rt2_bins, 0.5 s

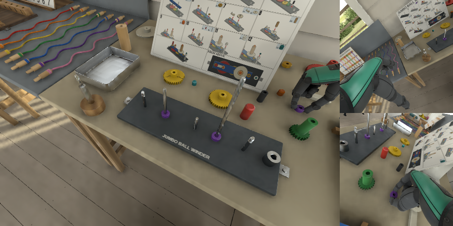R 505 -363 15, -17 10 -98, 48 88 0, 8, tips 15 29 124, 16 60 126, 7 44 68, -10 41 60, -21 40 55. L 422 448 305, -4 -9 -100, -90 44 -1, 96, tips 15 12 123, 21 -106 124, 4 -106 125, -13 -107 122, -28 -104 102. Base. Head 0 34. Camera 219 0 354, 61 0 -79, 0 -100 0

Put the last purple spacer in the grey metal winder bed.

0 128 129 138 128 128 128 255 128 128 128 128 128 128 128 128 128 128 128 128 128 128 128 128 128 128 128 128 128 0 128 128 128 128 128 128 128 128 128 128 128 128 128 128 128 128 128 128 128 128
